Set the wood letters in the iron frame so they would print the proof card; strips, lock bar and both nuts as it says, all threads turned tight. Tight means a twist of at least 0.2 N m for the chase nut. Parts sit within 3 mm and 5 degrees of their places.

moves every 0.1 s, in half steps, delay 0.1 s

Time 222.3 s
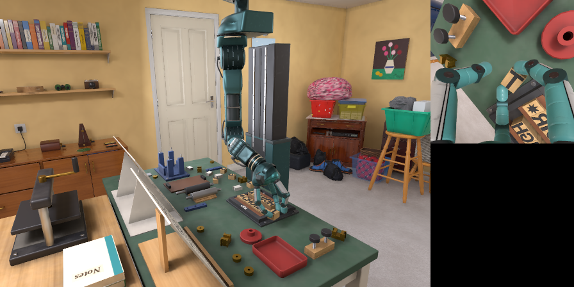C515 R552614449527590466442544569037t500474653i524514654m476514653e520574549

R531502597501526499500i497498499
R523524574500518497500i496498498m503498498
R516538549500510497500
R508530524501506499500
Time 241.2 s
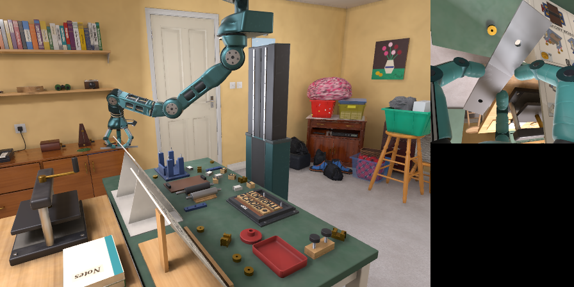C515 R383585550503597474533475409042t500466640i523514639m476514639e452541549

R479392436475506504500
R483400426472508507500
R484408416468508515500
R487416409464508522500
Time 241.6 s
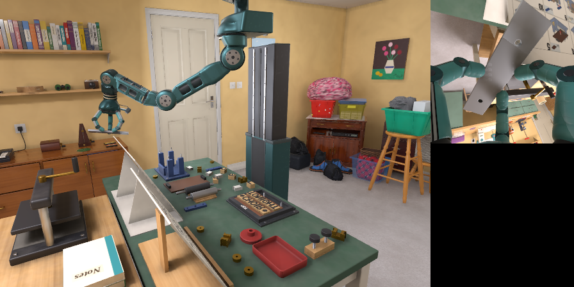C515 R378560532494589454530457415042t500466640i523513639m477514639e446531546

R502432398458508529500
R524452395455508532500
R557482403459512531500
R584506417466516526500
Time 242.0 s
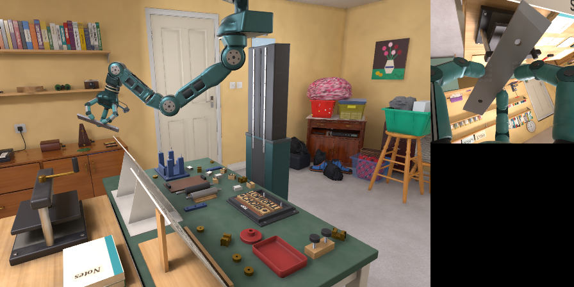C515 R379549513475571434536443426042t500466640i523513639m477514639e450537543

R607530434471516517500
R613544451478516510500
R614556465485518502500
R612564474490520496500
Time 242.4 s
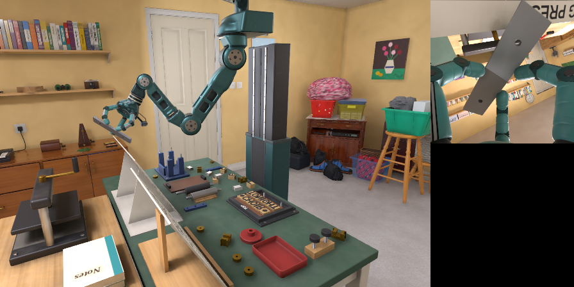C515 R401555499458554427534434433042t500466640i523513639m477513639e472559539

R611570478492520491500
R608572478494520486500
R606574477492518482500
R606572477492516479500
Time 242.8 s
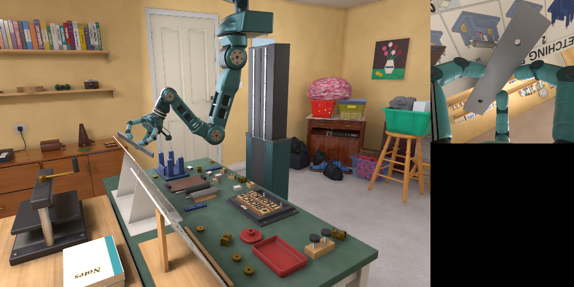C515 R424570494451553431518429432042t500466640i523513639m477513639e497571540

R606570480493516478500
R608568481494518476500
R608566481496518475500
R608566484496518475500
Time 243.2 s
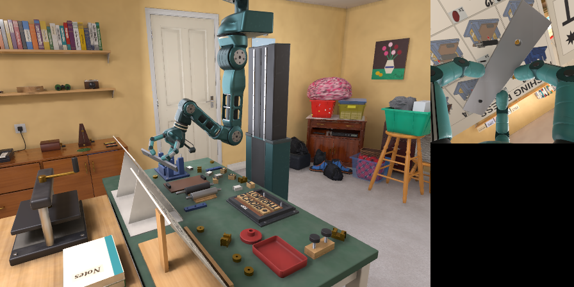C515 R447585490451557435497424435042t500466640i523513639m477513639e518574547

R611564486497518473500
R613562488498518475500
R616558490498520475500
R617554494500520473500
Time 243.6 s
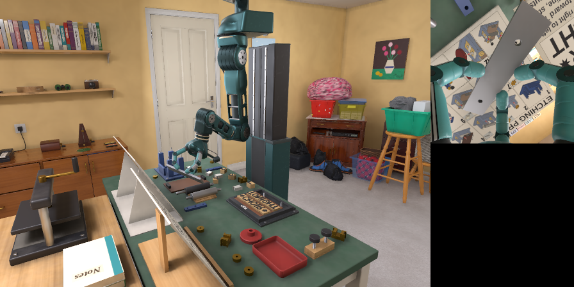C515 R470598487453565440475425439042t500466640i523513639m477514639e528574558

R618550500501518472500
R616548504504516469500
R619546507505516467500
R621544506509518465500
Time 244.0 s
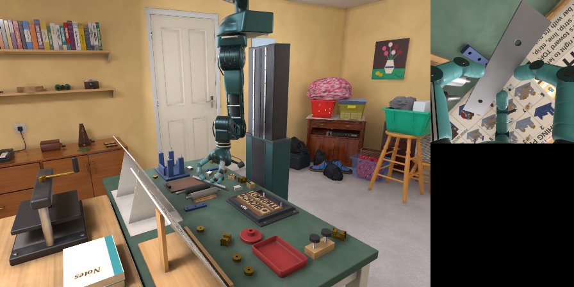C515 R495609487459575448452433443042t500466640i523513639m477514639e526572569

R622540504514520467500
R623536503519518466500
R624538508525518466500
R623536513531518468500
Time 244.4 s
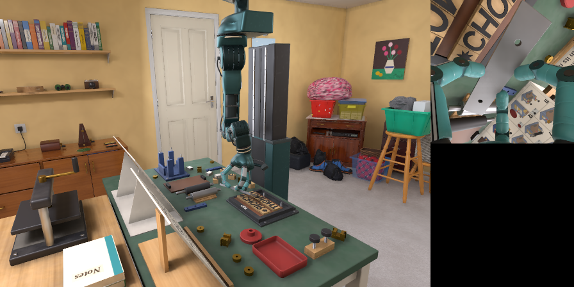C515 R524619490472589465429456445042t500466640i523513639m477514639e518573564

R624534511532518470500
R621530506534518471500
R602522500530514473500
R578512497524510479500
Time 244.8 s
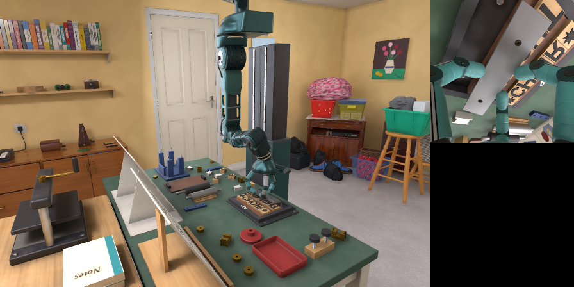C515 R549626493487599490416483448042t500466640i523513639m477513639e519574551

R544506496513506488500
R517500496
hold
R500498497498500496500
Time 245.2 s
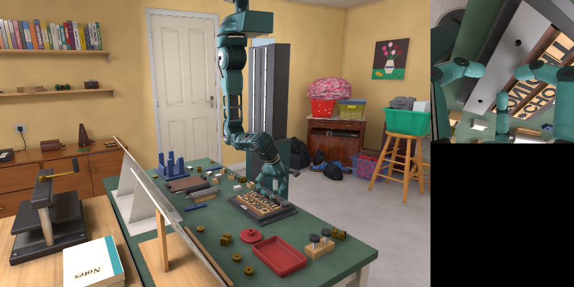C515 R555627493491600496414490450042t500466640i523513639m477513639e521574547

hold
hold
R500500500496500502500
R499500499493500505500
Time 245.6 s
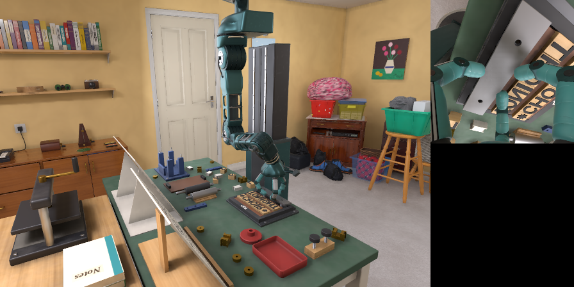C515 R555627492492600495414491450042t500466640i523513639m477514639e521574548

R497502500
R499504501
R500504500
R501504499
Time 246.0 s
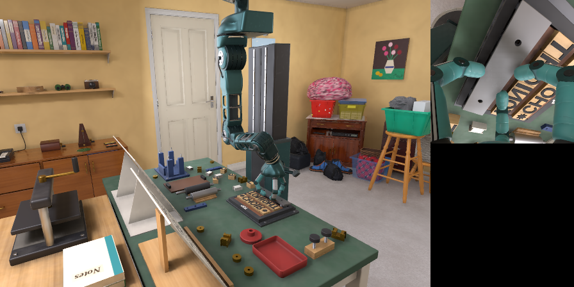C515 R554628492490599492414488450042t500466640i523513639m477514639e520574549

R501504499
R500504500
R500504500
R500504500
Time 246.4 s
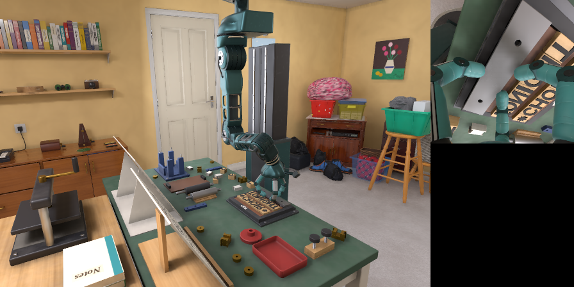C515 R554629492490599492414488450042t500465640i523513639m477513639e520574549

hold
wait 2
Rt500505498i498499499m502498499
R500498500t500499500i499500500m501500500
Rt500499501i501501500m499501500
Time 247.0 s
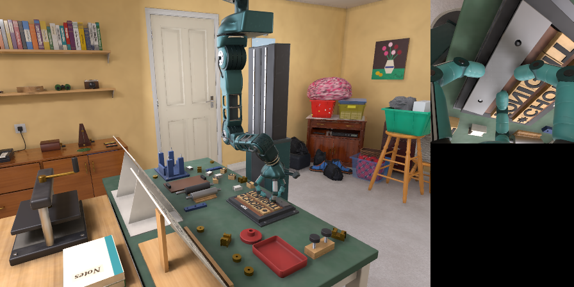C515 R554629492490599492414488450042t500465640i523513639m477513639e520574549

Rt500499502i502501500m498501500
Rt500498504i503502500m497502500
Ri508504501m493504501
Rt500499501i506503501
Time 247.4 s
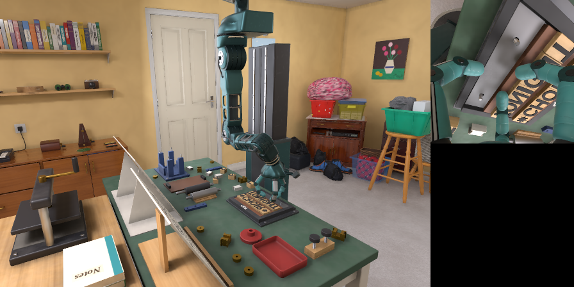C515 R554629492491599492414488450046t500464643i525515639m475515639e520574549

Rt500498500i504502500m496502500
Rt500499498
Rt500499498
Rt500501497
